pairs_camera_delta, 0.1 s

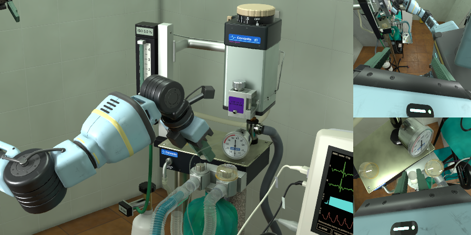R 65 82 1350, 45 63 63, 63 28 -73, 23. L -506 -268 1645, 50 68 -54, -86 29 -42, 110. Camera 576, 1 -94 -35

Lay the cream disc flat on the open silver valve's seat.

R: position x=-11 y=+6 z=-7 rotation rx=+0.0 ry=-0.1 rz=+0.0 grip=-3 | L: position x=+0 y=+0 z=+0
